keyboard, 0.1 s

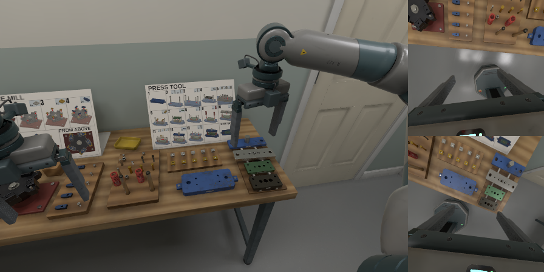R 150 347 452, 0 100 0, 92 0 39, 128. L -343 372 239, -1 100 0, 92 1 40, 128. Base. Camera 1421, 0 61 79, 100 0 0

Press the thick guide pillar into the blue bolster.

R> a1 L> a1 f1 B 11 17 -0.6
